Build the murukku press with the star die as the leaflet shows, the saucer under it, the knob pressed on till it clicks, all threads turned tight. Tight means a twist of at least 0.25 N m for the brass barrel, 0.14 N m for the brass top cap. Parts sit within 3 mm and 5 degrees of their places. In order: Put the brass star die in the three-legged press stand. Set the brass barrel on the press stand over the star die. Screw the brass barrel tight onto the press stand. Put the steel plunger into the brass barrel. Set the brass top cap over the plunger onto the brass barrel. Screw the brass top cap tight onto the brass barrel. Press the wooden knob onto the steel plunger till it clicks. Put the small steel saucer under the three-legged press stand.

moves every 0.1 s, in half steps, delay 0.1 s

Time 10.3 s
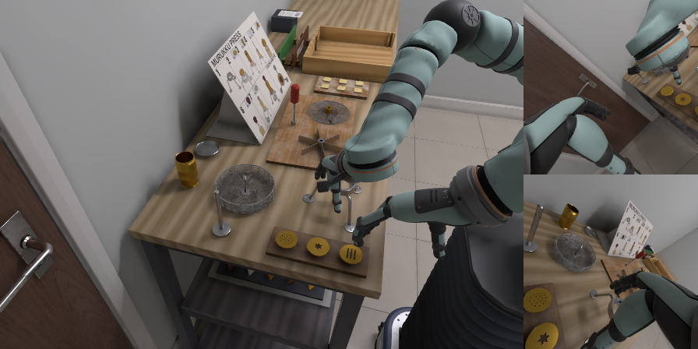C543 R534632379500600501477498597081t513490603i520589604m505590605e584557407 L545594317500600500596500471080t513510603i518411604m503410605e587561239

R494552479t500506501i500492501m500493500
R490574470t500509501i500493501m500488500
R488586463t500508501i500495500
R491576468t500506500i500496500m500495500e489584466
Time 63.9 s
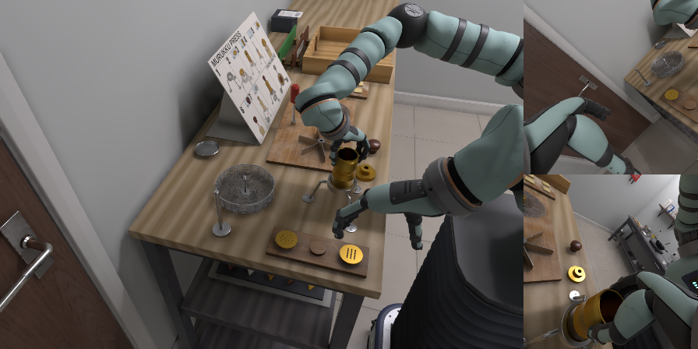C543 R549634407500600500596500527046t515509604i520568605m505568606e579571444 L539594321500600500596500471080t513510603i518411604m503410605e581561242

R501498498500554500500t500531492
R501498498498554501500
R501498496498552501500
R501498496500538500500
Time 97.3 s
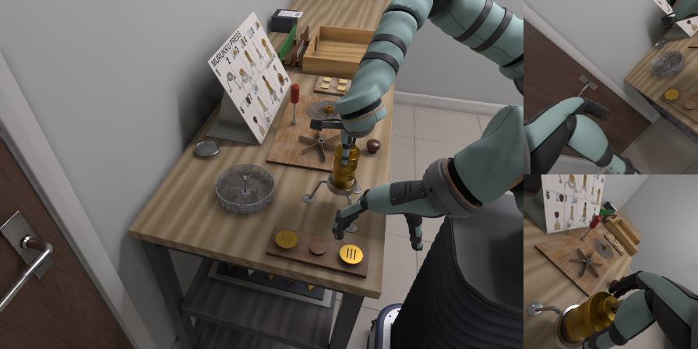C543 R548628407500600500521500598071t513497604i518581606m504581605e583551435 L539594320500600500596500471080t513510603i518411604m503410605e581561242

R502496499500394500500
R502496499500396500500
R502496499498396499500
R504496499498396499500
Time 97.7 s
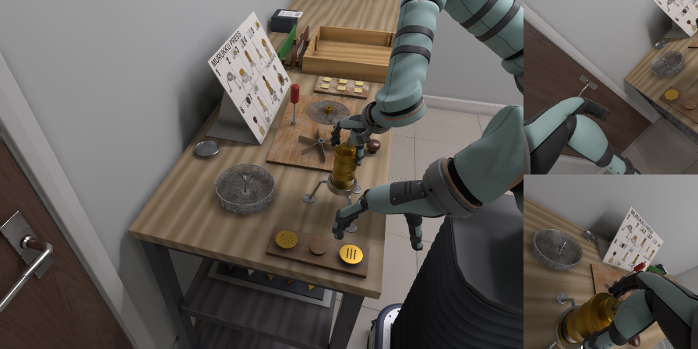C543 R548628407500600501442500582070t513498604i518581606m504581605e589545442 L539594320500600500596500471080t513510603i518411604m503410605e581561242

R504498501500394500500
R504498501498394499500
R504498501498396499500
R503498503498400501500t500503500i500498500m500498500
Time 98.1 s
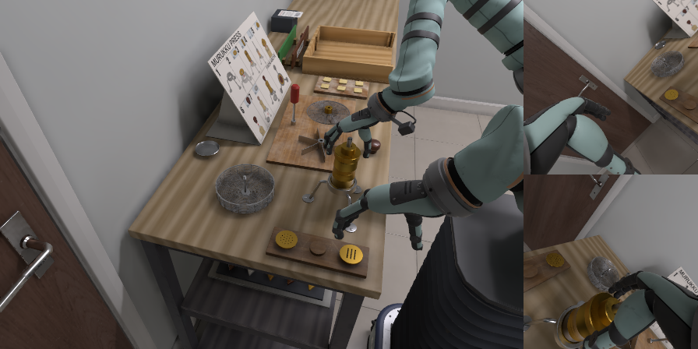C543 R548628406501600501401501513070t513498604i518581606m504581605e599546459 L539594320500600500596500471080t513510603i518411604m503410605e581561242

R503498503498418499500t500505500i500496500m500495500
R501496502498442499500t500505500
R500496500498470499500t500505500i500496500m500495500
R500498500t500505500i500496500m500495500
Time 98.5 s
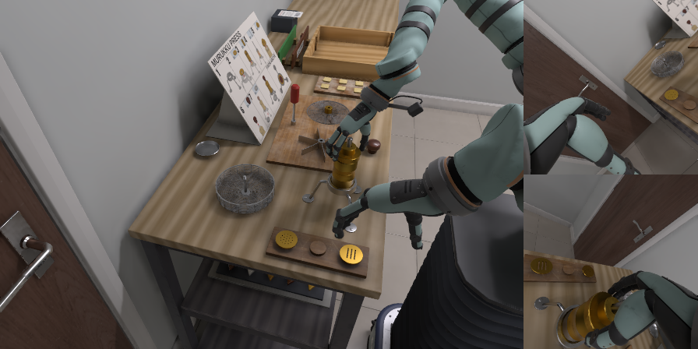C543 R549627407500600501409500458061t513503604i518577606m504576605e608549469 L539594321500600500596500471080t513510603i518411604m503410605e581561242

Rt499500500i500496500m500495500
R500498500500500500500i500496500m500495500
Ri500496500m499500500
Rt500501500i500496500m500501500
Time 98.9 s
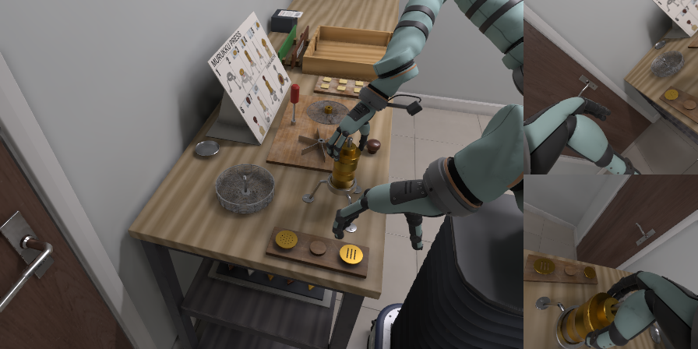C543 R548628406500600501410501457057t513502604i518572606m504572606e608549470 L539594320500600500596500471080t513510603i518411604m503410605e581561242

R504498501500504500500t500504501i500499500m500499500
R504498501500524500500t500511500i500496500m500496499
R502498501500548500500t501518499i500491499m500493499
R500498500500574500500t501519499i500488499m500493499
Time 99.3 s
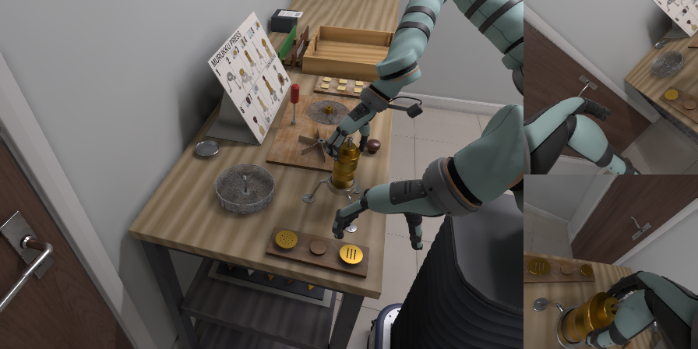C543 R549628407501600501405501469055t512504605i518572606m503572605e607549469 L539594320500600500596500471080t513510603i518411604m503410605e581561242

R499498502499596502500t501519499i499487499m500492499
R500496500499606502500
R500496500502608501500i499488499
R501498502502608501500
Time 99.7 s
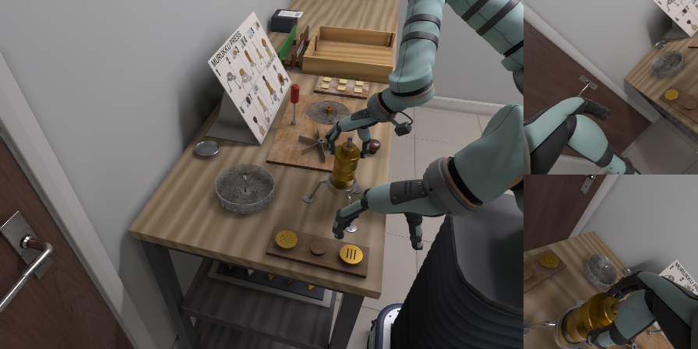C543 R548628407501600499408501540054t512504605i518571605m503571605e598547459 L539594320500600500596500472080t513510603i518411604m503410605e581561242

R501498502502608501500
R503496503502608501500
R503498503502606501500
R503498503500608500500t503519498
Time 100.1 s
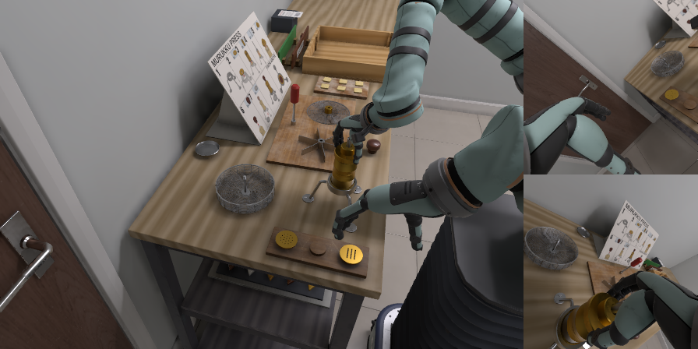C543 R548628407500600500467500595054t512504605i518571605m503571605e588547442 L538594320500600500596500472080t513510603i518411604m503410605e581561242

R504496501500608500500
R504498501500606500500
R504498501500606500500
R504498501500608500500
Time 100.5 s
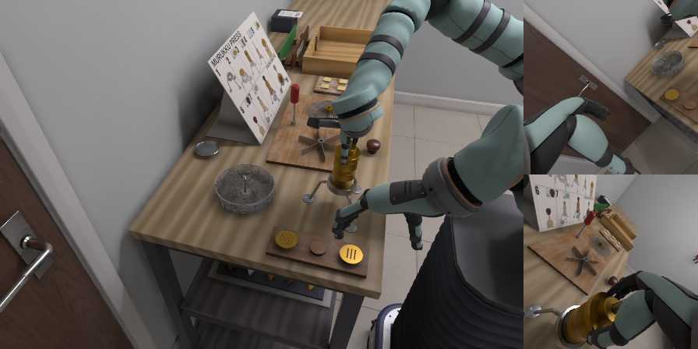C543 R548628408500600500547500588054t512505604i518571605m503572605e582553435 L539594320500600500596500471080t513510603i518411604m503410605e581561242

R504498501500608500500
R504498499500606500500
R504498499498606499500
R504498501498608501500
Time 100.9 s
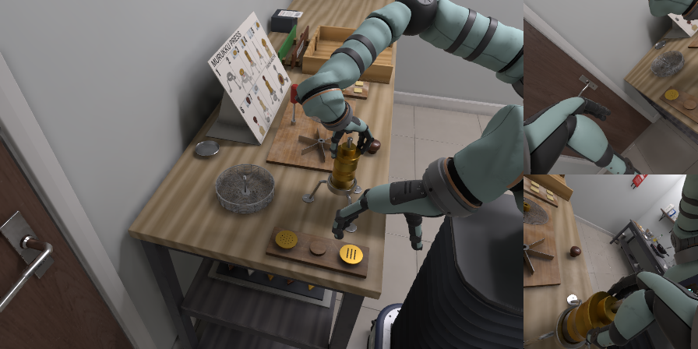C543 R549628407500600501597500525054t514505604i518572605m503572605e580562440 L539594320500600500596500471080t513510603i518411604m503410605e581561242

R504498501499608502500
R504498499500606500500
R504498499500606500500
R504498499500608500500t499518499m501493499
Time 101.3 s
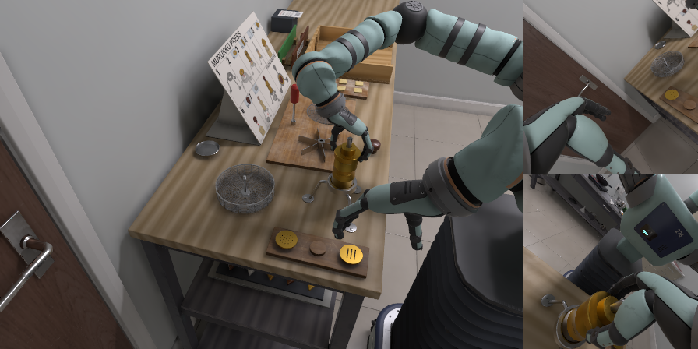C543 R549628407500600501584501446054t514505604i518572605m503571605e584574456 L539594320500600500596500471080t513510603i518411604m503410605e581561242

R502498499498608499500
R502498499498608501500
R502496499499604502500
R502496499499584502500
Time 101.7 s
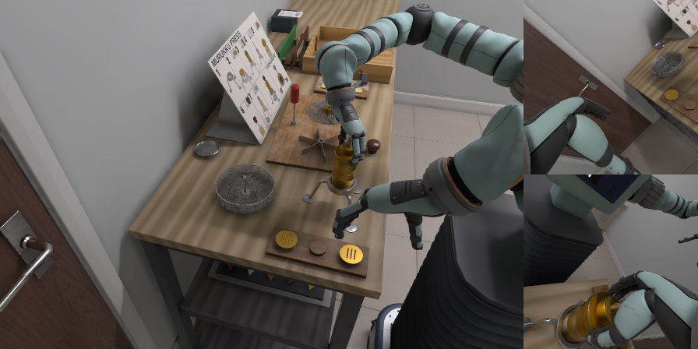C543 R549628407500600501518501402054t512505604i518571605m504571605e597581473 L539594320500600500596500471080t513510603i518411604m503410605e581561242

R501496498498560501500t501514499i499491499m500495499
R501496498498532499500t501505500i500497500m500498500
R502496501500508500500t501500500i500501500m500501500
R502496501500478500500t500499500i500502500m500502500
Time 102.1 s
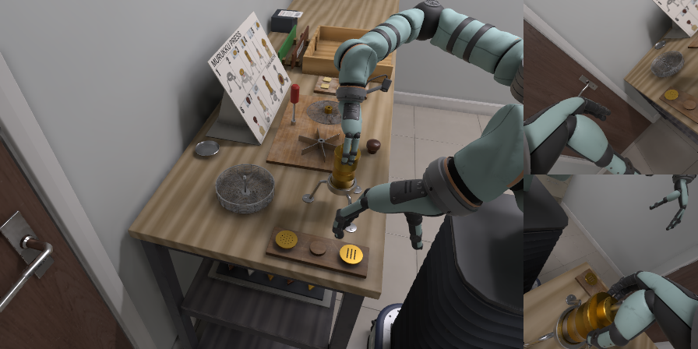C543 R549628407501600500480500402055t512504604i518572605m504572605e605580479 L539594321500600500596500471080t513510603i518411604m503410605e581561242

R502498501500452500500t500498500i500502500m500502500
R504498501500424500500t499498500i500502500m500502500
R504498501500402500500t500495500i500506500m500506500
R502498501500394500500i500507500m500507500
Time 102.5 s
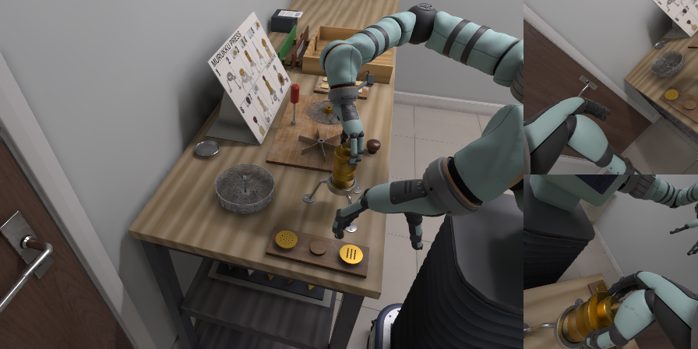C543 R549628407500600500524500403060t512501604i518575605m503575605e599581475 L539594321500600500596500471080t513510603i518411604m503410605e581561242

R502496501500392500500i500505500m500505500
R502496501502392501500
R504498501502392501500
R504496501502392501500
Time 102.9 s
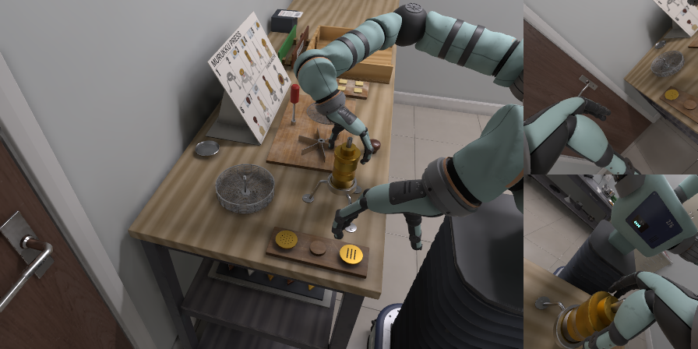C543 R549628407500600500588500452070t513498604i518581605m503580606e586576460 L538594320500600500596500471080t513510603i518411604m503410605e581561242

R501496502502392501500
R501498502502392501500
R501498502501392502500
R501496504501392502500
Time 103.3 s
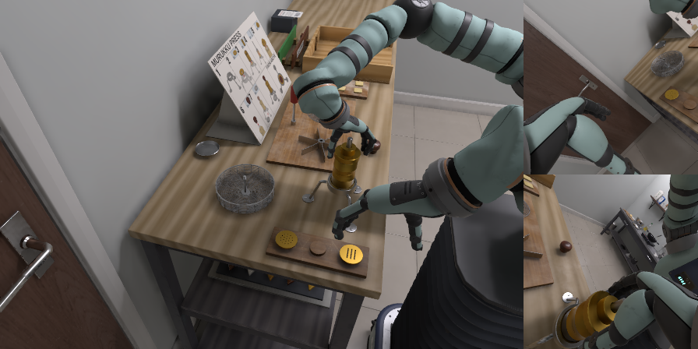C543 R549628407500600499595500531070t513497604i518581605m503580605e580565443 L538594320500600500596500471080t513510603i518411604m503410605e581561242

R501496502502392501500
R499496502502394501500
R499496502500394500500
R502496501500394500500
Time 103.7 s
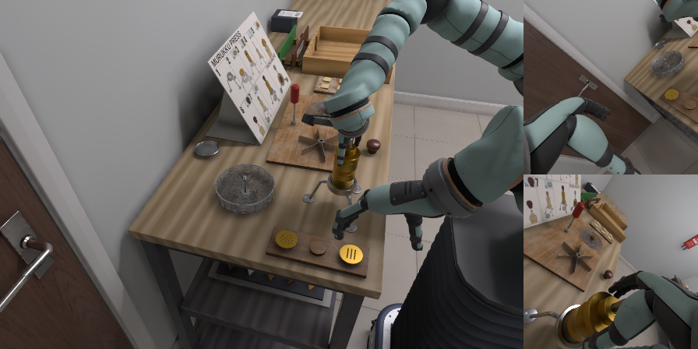C543 R548628408500600500541500591070t513497604i518581605m503580605e581554435 L539594320500600500596500471080t513510603i518411604m503410605e581561242

R502498499500394500500
R502498499500394500500
R502496501500394500500e531484551
R502496499498394499500
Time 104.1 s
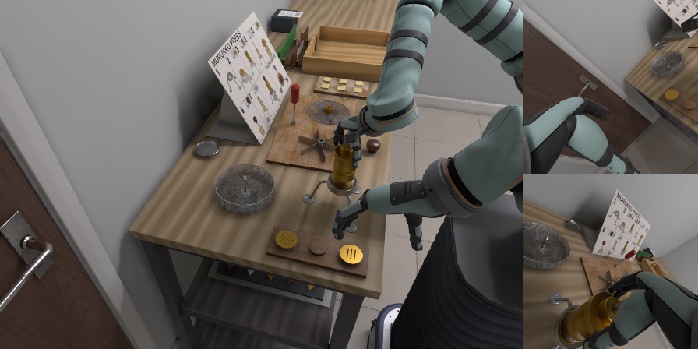C543 R548628407500600501460499592070t513497604i518581605m503580605e587547439 L539594320500600500596500471080t513510603i518411604m503410605e581561242

R502498499498394499500
R504498501498396499500
R504496501498396499500
R504496501498394501500
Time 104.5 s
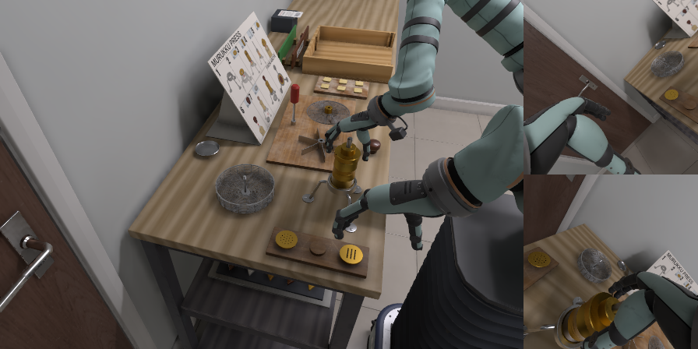C543 R548628406501600501406500533070t513497604i518581605m503580605e596546455 L539594320500600500596500471080t513510603i518411604m503410605e581561242

R504498501498398501500t500504500i500497500m500498500
R503498503498418499500t500506500i500495500m500495500
R501498502498442499500t500506500i500495500
R499498502498470499500t500506500i500495500m500495500
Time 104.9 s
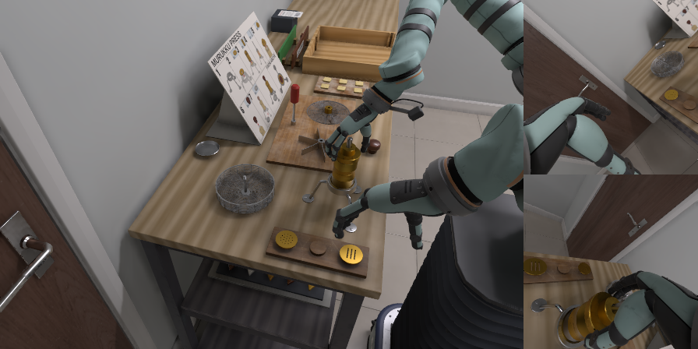C543 R549628406500600501406500465063t513502604i518577605m503577605e607550469 L539594321500600500596500471080t513510603i518411604m503410605e581561242

Rt500506500i500495500m500495500
Rt500501500i500495500m500495500
Ri500495500m500495500
R500498500500504500500t500505500i500498500m500499499
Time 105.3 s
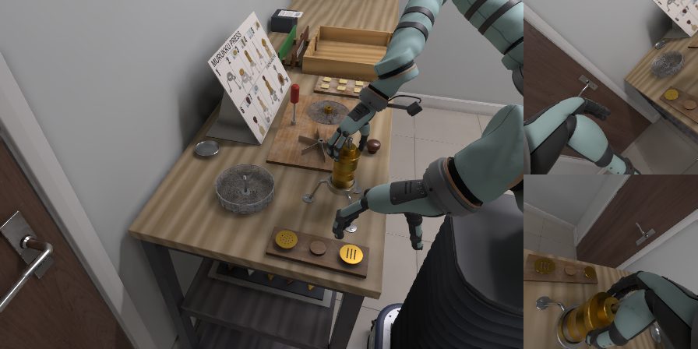C543 R549628407500600500410500457056t513504604i518572605m504573606e608551471 L539594320500600500596500471080t513510603i518411604m503410605e581561242

R502498501500522500500t500513500i499494500m500498499
R502498501500548500500t501521499i499491500m500496500
R500498500500576500500t501521498i499489499m500495499e465484463
R499498502500596500500i499488499m500493499
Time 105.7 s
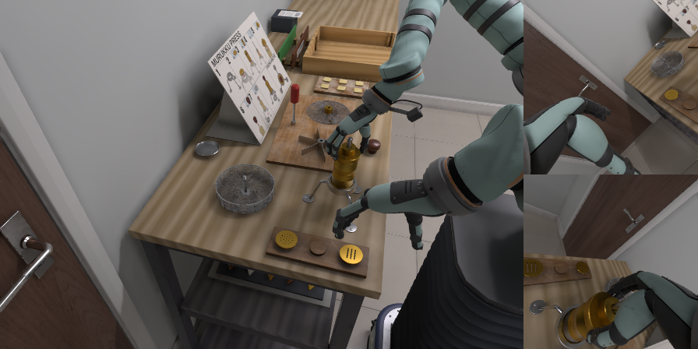C543 R549628407501600500402501482054t513505604i518572605m503572605e606551469 L539594321500600500596500471080t513510603i518411604m503410605e581561242

R499498502502604501500
R499498502502608501500
R499498502502608501500
R501498504502608501500
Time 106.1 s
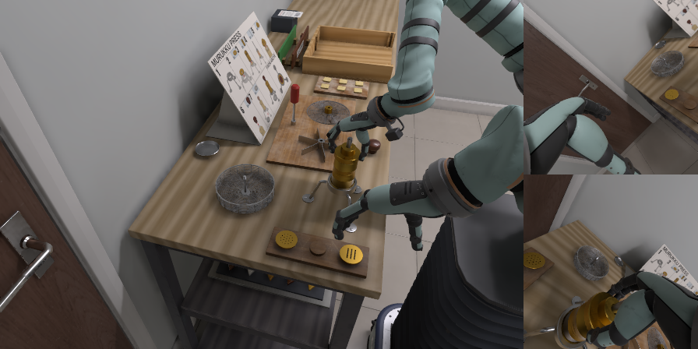C543 R548628407501600500419501558053t513505604i518571605m503572605e595546454 L539594320500600500596500472080t513510603i518411604m503410605e581561242

R503498505500608500500
R503498503500606500500
R503498503502606501500
R505498504502606501500
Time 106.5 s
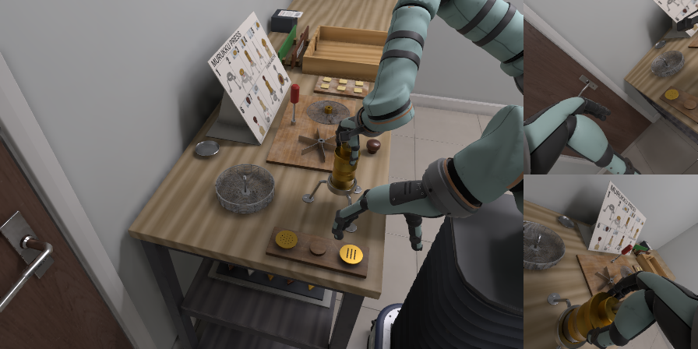C543 R548628407500600500488500599053t513506604i518571605m503572605e586548440 L538594320500600500596500471080t513510603i518411604m503410605e581561242

R505496504500606500500
R506498502500606500500
R506498502500604500500
R506498502500604500500
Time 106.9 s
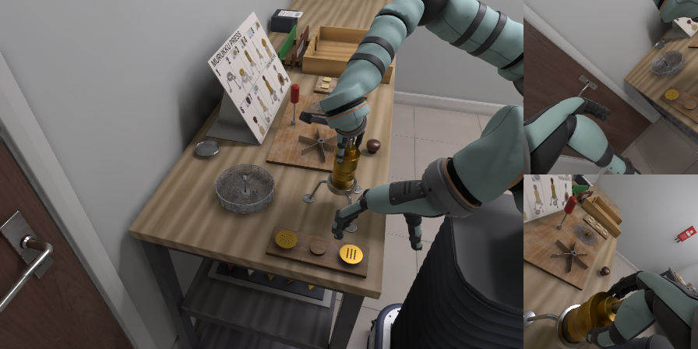C543 R548628408500600500565500576053t513506604i518571605m503572605e581555436 L538594320500600500596500471080t513510603i518411604m503410605e581561242

R506498500500606500500
R506498500499606502500
R506498500500604500500t499519498i500488499
R504498499500606500500e520562573
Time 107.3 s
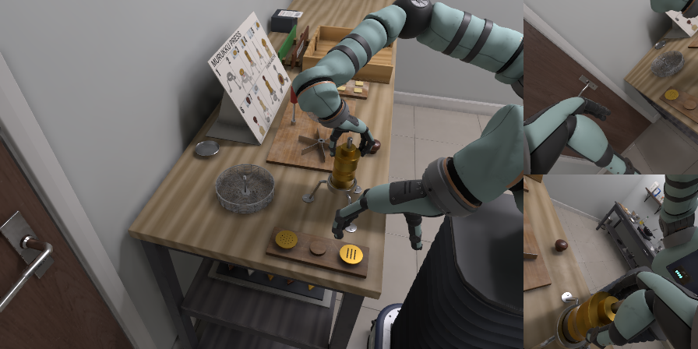C543 R549628408500600500600500504053t514506604i518571605m503572605e580565445 L538594320500600500596500471080t513510603i518411604m503410605e581561242

R504498499500606500500
R504498499500606500500
R505498497500608500500
R503498497500608500500
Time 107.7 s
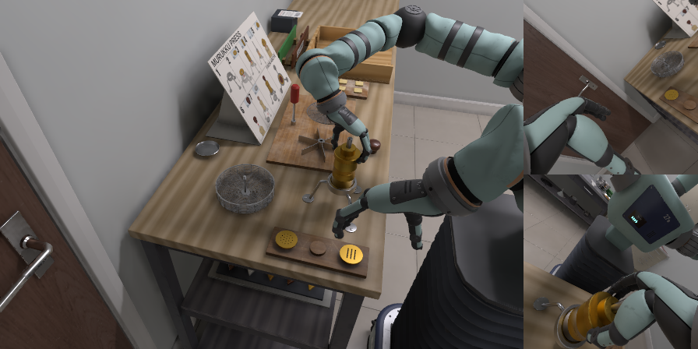C543 R549628407499600500572501430053t514506604i519571605m503572605e587578461 L539594321500600500596500471080t513510603i518411604m503410605e581561242

R501498496500608500500
R501496498500604500500
R501496498498584499500
R501498498498560499500t499515499i499491500m500495500
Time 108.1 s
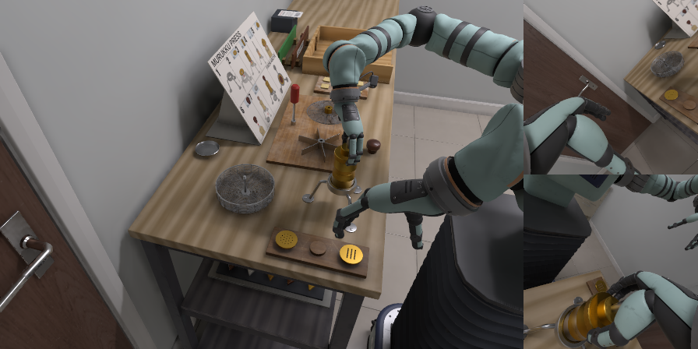C543 R549628407500600501501501400053t513506604i519571605m503572605e600583476 L539594321500600500596500471080t513510603i518411604m503410605e581561242

R501496498498534499500t500505500i500497500m500498500
R501496498500508500500t501500500i500501500m500501500
R501498498500478500500t501499500i500501500m500501500
R502498501500452500500t500499500i500502500m500502500
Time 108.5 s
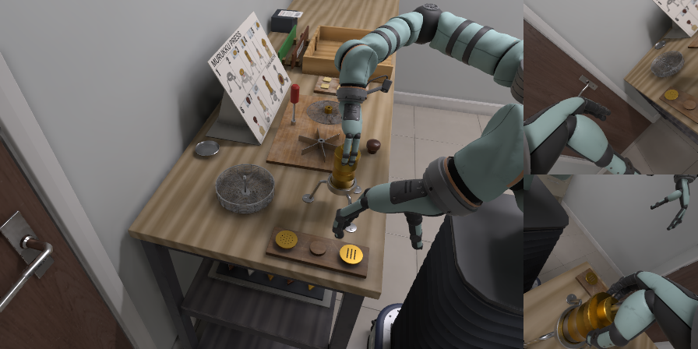C543 R549628407500600500483500401056t513504604i519572605m503573605e605583479 L539594321500600500596500471080t513510603i518411604m503410605e581561242

R501498502500424500500t499498500i500503500m500503500
R502498501500402500500t499495500i500506500m500506500
R502496501500394500500t500494500i499507500m500506500
R504496501502392501500t500496500
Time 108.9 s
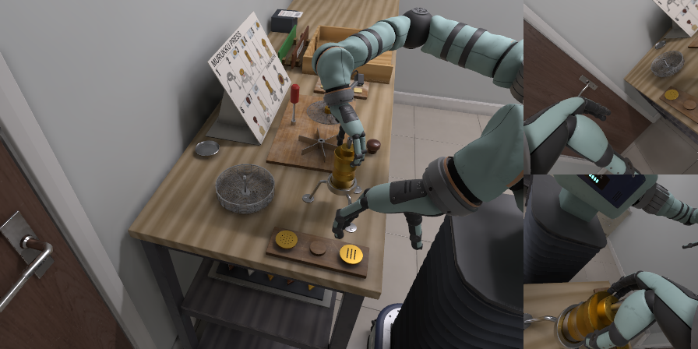C543 R549629407500600500544500410065t513500604i519577605m503577605e596583472 L539594321500600500596500472080t513510603i518411604m503410605e581561242

R504496501502392501500t500499500i499502500
R504496501502392501500
R502498501502394501500
R501498502502394501500
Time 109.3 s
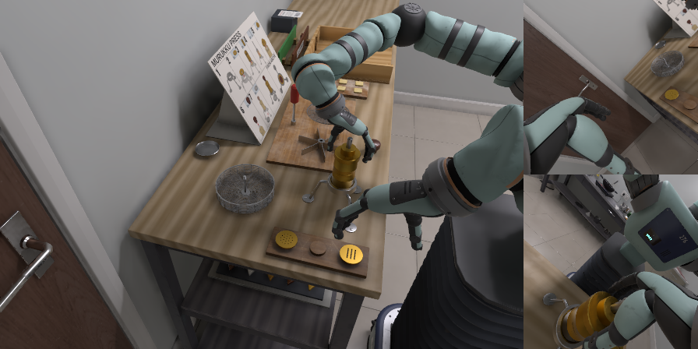C543 R549629407500600499596500471071t513497604i518581605m503580605e584575456 L539594320500600500596500471080t513510603i518411604m503410605e581561242

R501496502502392501500
R501496502502392501500
R501496502504392501500
R501496504502392501500
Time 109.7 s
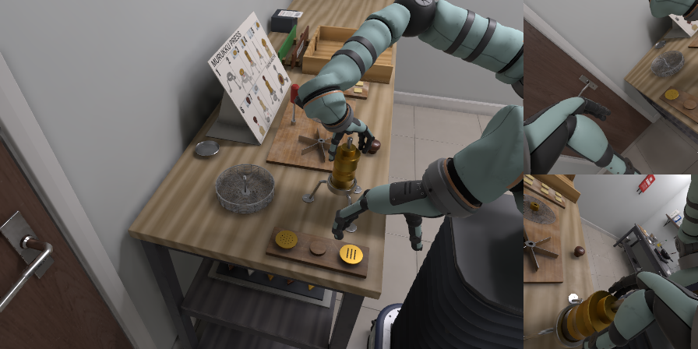C543 R549629407500600499586500550070t513497604i518581605m503580605e580563441 L538594320500600500596500471080t513510603i518411604m503410605e581561242

R501496502500394500500
R500498500499394502500
R500498500499394502500
R502496501500394500500
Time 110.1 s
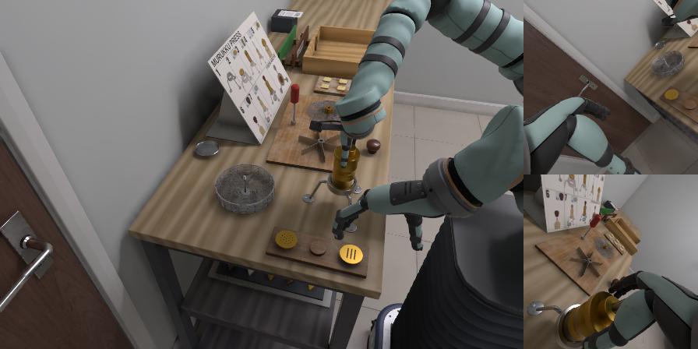C543 R548629407500600500522500598070t513497604i518581605m503580605e582553436 L539594320500600500596500471080t513510603i518411604m503410605e581561242

R502496501500394500500
R502496499500394500500
R502496499500394500500e534494562
R502498499498396499500
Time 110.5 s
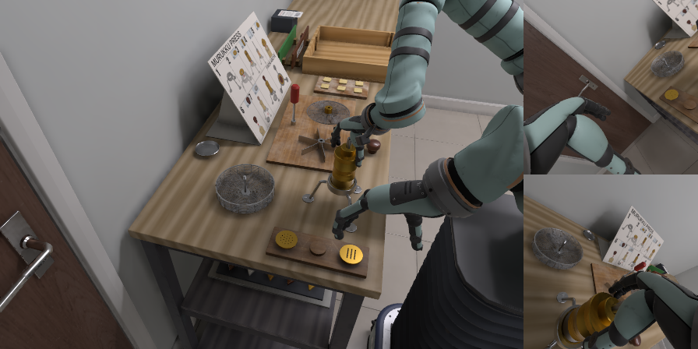C543 R548628407501600501442500582070t513497604i518581605m503580605e589546442 L539594320500600500596500471080t513510603i518411604m503410605e581561242

R504498501498396499500
R504498501498394501500
R504498501498394499500
R503496503498400499500t500504500i500498500m500497500
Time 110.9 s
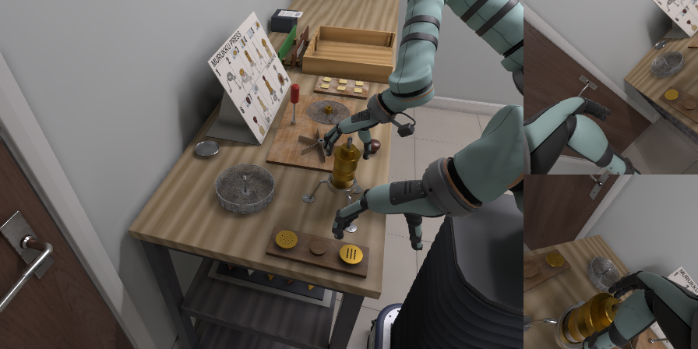C543 R548628406500600501401500513070t513497604i518581605m503580605e599548460 L539594320500600500596500471080t513510603i518411604m503410605e581561242

R503498503498418499500t500507500i500496500m500495500e539514543
R501498502498442499500i500496500m500495500
R500496500498470501500t500506500i500496500m500495500
Rt500506500i500496500m500495500
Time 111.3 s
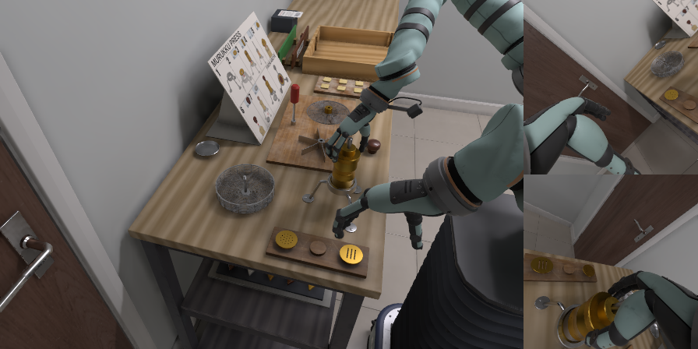C543 R549628407500600501409500458060t513503604i518577605m503576605e607551470 L539594321500600500596500471080t513510603i518411604m503410605e581561242

Rt499501500i500496500m500495500
Ri500496500m500499500
Ri500496500
R500498500500512500500t500506501i500499500m500499500
R502498501500524500500t501517500i500493500m500495500
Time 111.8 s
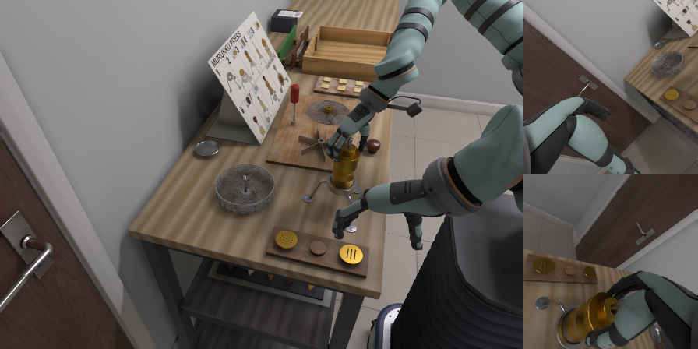C543 R548628406500600500409500458057t513503604i518572605m503573605e608551471 L539594320500600500596500471080t513510603i518411604m503410605e581561242

R502498501500538500500t502527497i500487499m500492499
R500498500500550500500t503531495i499483498m500490498
R500498500500554500500t503529495
R498498499500554500500t502529495i499482498m501489498
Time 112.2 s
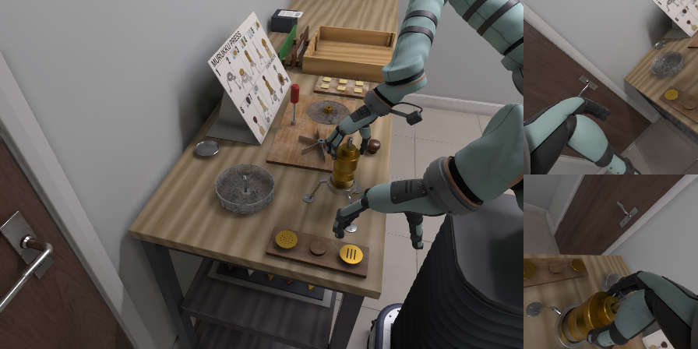C543 R549628407500600500401500489053t513506605i518572605m503572605e605551468 L539594321500600500596500471080t513510603i518411604m503410605e581561242

R498496499500554500500t502529495
R500496500502554501500e469482455
R500498500502554501500
R500498500500554500500
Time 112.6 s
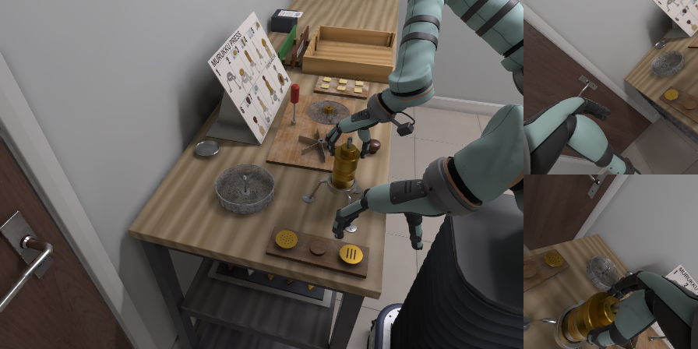C543 R548629407500600500404500529053t512506605i518571605m503571605e599548460 L539594320500600500596500471080t513510603i518411604m503410605e581561242

R500496500500554500500
R502498501502554501500
R502498501502554501500
R500498500500554500500
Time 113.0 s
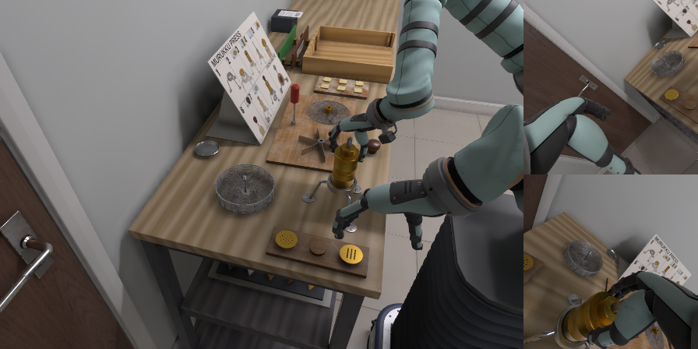C543 R548629407500600500424500565053t512506605i518571605m503572605e593546451 L539594320500600500596500472080t513510603i518411604m503410605e581561242

R501498502500554500500t504530495m500490499
R501498502500554500500
R501498502502554501500
R501498502502554501500
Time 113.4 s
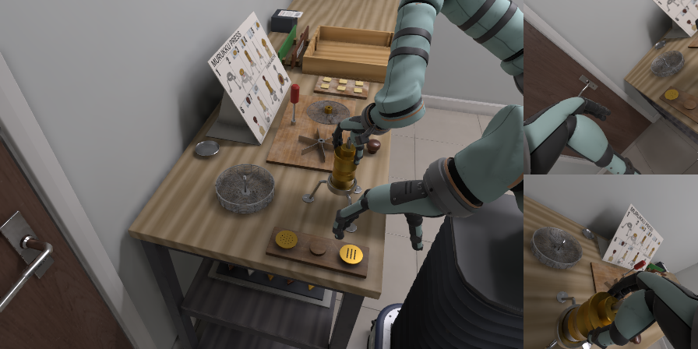C543 R548629407500600500457500590053t512506605i518571605m503572605e588547443 L539594320500600500596500471080t513510603i518411604m503410605e581561242

R501498502500554500500
R501498502500554500500
R503498503500554500500
R503498503500554500500
